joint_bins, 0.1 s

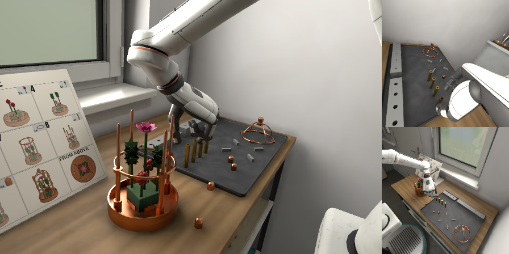R joints -2 25 102 -63 92 130, 563 -142 101, 18 -19 -97, -71 -70 1, 26, tips 21 33 177, 21 99 178, 9 62 106, -14 57 94, -30 55 85. Torso joints 466. Base. Camera 228 486 412, 44 -82 -36, -86 -50 11

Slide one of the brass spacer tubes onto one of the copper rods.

128 129 128 130 125 132 38 128 134 128 128 123 128 128 128 128 128 128 128 128 128 128 128 128 128 128
